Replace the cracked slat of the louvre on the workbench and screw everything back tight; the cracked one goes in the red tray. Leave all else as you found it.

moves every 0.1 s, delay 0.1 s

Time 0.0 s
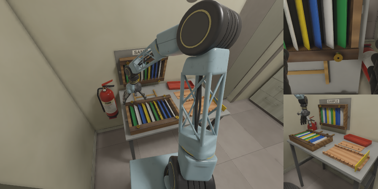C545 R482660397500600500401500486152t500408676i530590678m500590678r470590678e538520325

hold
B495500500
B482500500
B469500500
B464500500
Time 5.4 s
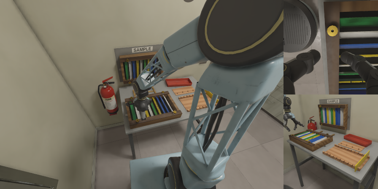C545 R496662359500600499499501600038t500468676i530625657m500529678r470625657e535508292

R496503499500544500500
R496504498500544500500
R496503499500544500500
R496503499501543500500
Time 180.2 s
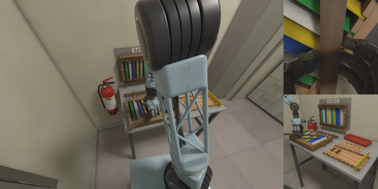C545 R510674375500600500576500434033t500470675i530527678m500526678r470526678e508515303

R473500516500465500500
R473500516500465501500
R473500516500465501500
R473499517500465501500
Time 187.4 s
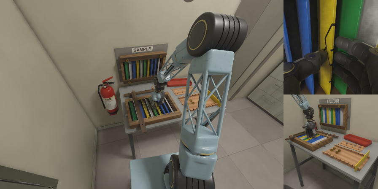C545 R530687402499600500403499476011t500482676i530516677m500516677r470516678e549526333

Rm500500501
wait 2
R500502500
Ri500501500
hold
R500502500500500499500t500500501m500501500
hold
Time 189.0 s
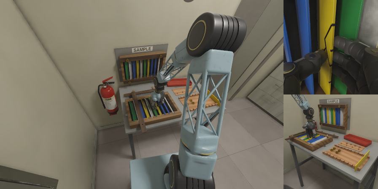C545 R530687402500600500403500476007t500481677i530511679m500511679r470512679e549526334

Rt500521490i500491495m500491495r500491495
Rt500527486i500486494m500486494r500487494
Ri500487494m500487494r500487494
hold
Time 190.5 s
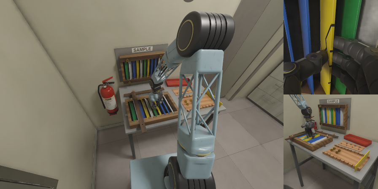C545 R529685401515599504404515477001t500484675i530508677m500508677r470509677e534524331

R493495498503500490500
R492493498502499493500
R493491498
R494492499501500497500t500525487m500490496r500491497
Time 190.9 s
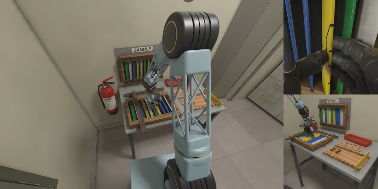C545 R527683401526596507407527477000t500484675i530508676m500508677r470508676e527523329

R495494499501500495500
R495497499502500491500
R497500499503500489500e471505499
R498501499503500488500
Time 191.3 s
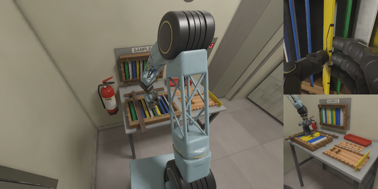C545 R525681400534594509409535477000t500484675i530508676m500508677r470508676e519524328

R498500499503500488500
R498500500503500488500
R498500500503500489500i500491497m500491496
R497497499502500491500
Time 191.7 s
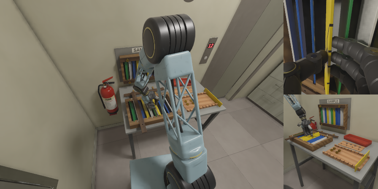C545 R524681400550586513417551479000t500484675i530507676m500507676r470507676e509527328

R497495498
R496492498
R495491498500500499500
R493489498
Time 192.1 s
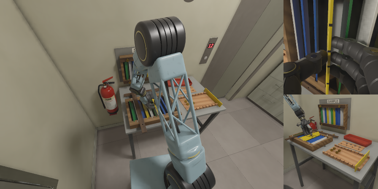C545 R522678400553583513419555480000t500484675i530507676m500507676r470507676e507526327

R492489498
R493490499
R495492499
Rt500526487i500492497m500492497r500493498
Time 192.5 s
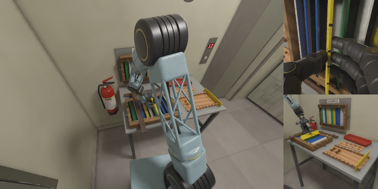C545 R520675399554583513419556480000t500484675i530507676m500507676r470507676e507525324

hold
hold
R500497500
R500493500
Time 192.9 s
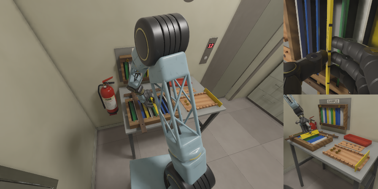C545 R520674399554583513419556480000t500485676i530507676m500507676r470508676e508525324

R500487500
R501483500
R503478503500501501500
R506477507500503502500
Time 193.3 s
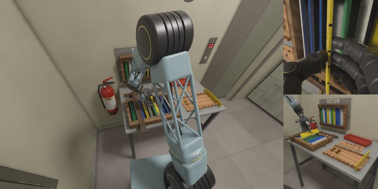C545 R520668400554583513419555480000t500485676i530507676m500507676r470508676e510522320

R514480516499508504500
R522486526499513507500
R532492539499518510500
R539496546499521513500
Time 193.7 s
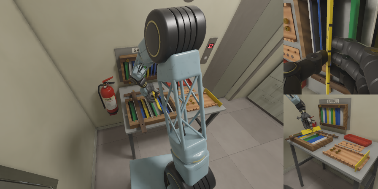C545 R526662407549587506414549490000t500485676i530507676m500507676r470508677e517522324

R543498551500523514500t500526486r500492497
R545499551502524515500
R545500551503525515500
R545500550504525514500
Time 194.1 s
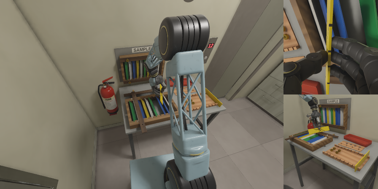C545 R545661428528596492407529524000t500485676i530507676m500507676r470508676e530529338

R545500550506524514500
R544499550507524513500
R545499549509524513500
R544500549509524512500
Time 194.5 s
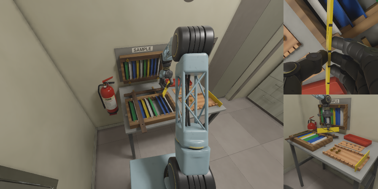C545 R560661446510599493416512552000t500485676i530507676m500507676r470508676e544539350

R544500549511525511500
R544500549512525511500t500527485i500493498
R544500548513525510500
R543500548513524509500
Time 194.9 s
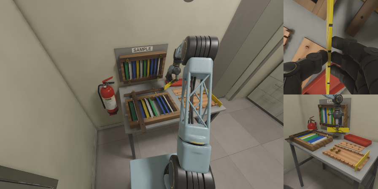C545 R577661465495600506438492578000t500485676i530507676m500507676r470508676e558548358

R542500548514524507500
R541501548514525506500
R541501547515525505500
R538503545514523504500
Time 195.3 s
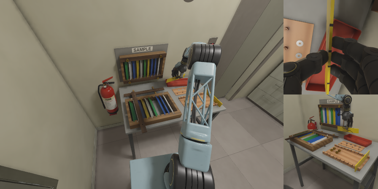C545 R594661485490596526469472591000t500485676i530508677m500508676r470508676e567558363

R532508538513519502500
R524514529510515501500
R513519518507510500500
R506521510504505499500
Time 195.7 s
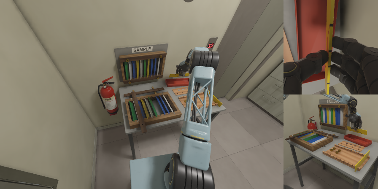C545 R607665499496591542492458591000t500485676i530508677m500508676r470508676e571566368

R501518503502502499500
R499512500
R498505500
hold
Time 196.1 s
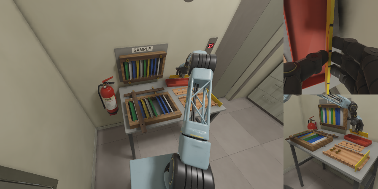C545 R608671500498590544495456590000t500485676i530508677m500508676r470508676e571568369

R499500500
hold
hold
hold
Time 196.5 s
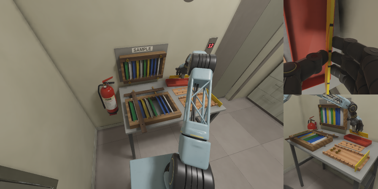C545 R608672501498590544494456590000t500485676i530508677m500508676r470508676e571568369

R499504500
R499508500500499500500
R499516499
R499521499501499500500e501507504
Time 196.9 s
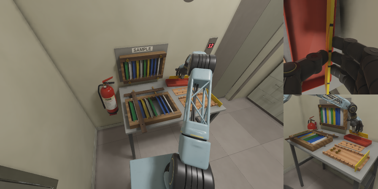C545 R608675501497590544494456590000t500485676i530508677m500508676r470508676e572569370

R499525499
R499524500
R500520500
R501514499
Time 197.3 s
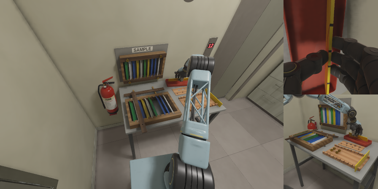C545 R607684500497590544493455589000t500485676i530508677m500508676r470508676e572573371

R500509499
R500505500
R500502500t500527484i500492497m500492497r500493497
hold
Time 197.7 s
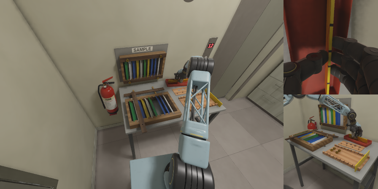C545 R608687500497589545493455589000t500485675i530508677m500508677r470508676e573575372

hold
hold
hold
R500500500t500514494i500496499m500496499r500496499
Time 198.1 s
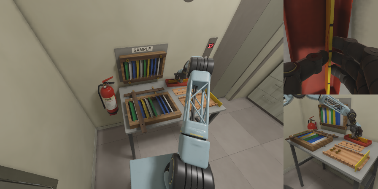C545 R608687500497589545493455589000t500485675i530508677m500508677r470508676e573574372

R500501500t500499500i500499500m500499500r500499500
Ri500501500m500501500r500501500
hold
R500498499t500501499i500501500m500501500r500501500
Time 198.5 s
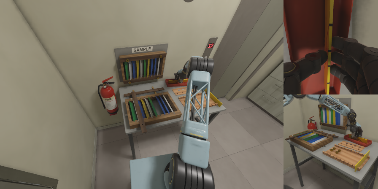C545 R608687500497589545493455589004t500482676i530509677m500509677r470509677e573575372

R500496499t500500499i500502500m500502500r500502500
R500493498t500496499i500506500m500506500r500506500
R500491497t500491499i500512500m500511500r500511500
R500488496t500491500i500511501m500511501r500510501
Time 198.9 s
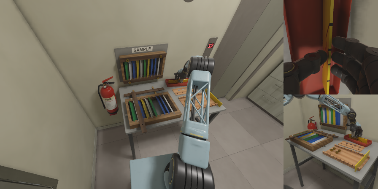C545 R608685500497589545493455589011t500480675i530514677m500514677r470514677e573573371

R500485495t500495500i500508501r500508501
R501481496t500498501r500504501
R502478496499499500500
R505478496499496500500t500501500i500501500m500501500
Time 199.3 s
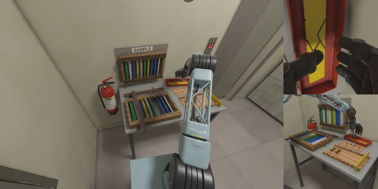C545 R608678498497590544493456589024t500474676i530521678m500522678r470522678e572568369

R510479493498492500500t500501500
R520482488496486500500
R529487482494479499500
R542493477492470498500
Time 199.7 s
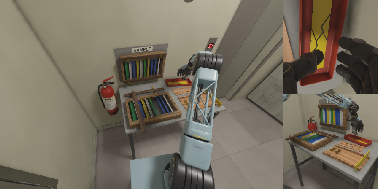C545 R615671493490592539476460589024t500475676i530522678m500522678r470522678e580568366

R550496471491463496500
R555499468491459495500
R555500467491458493500
R556501466492458492500
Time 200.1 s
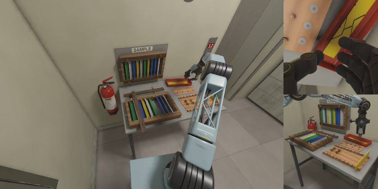C545 R635669481482596520431473567024t500475676i530522678m500522678r470522678e596582366

R555501466493458491500
R555501465495458490500
R553501466496458489500
R549504468497461489500
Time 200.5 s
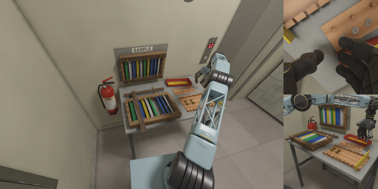C545 R657670467488599504403488519024t500475676i530522678m500522678r470522678e605593365

R543507472499466490500
R533509478500474492500
R524509483500481494500
R514510490500488496500
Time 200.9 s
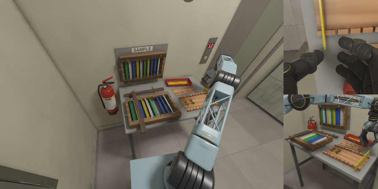C545 R671673457498600500402498481024t500475676i530522678m500522678r470522678e609590361

R507508496500494498500
hold
R501502500
hold
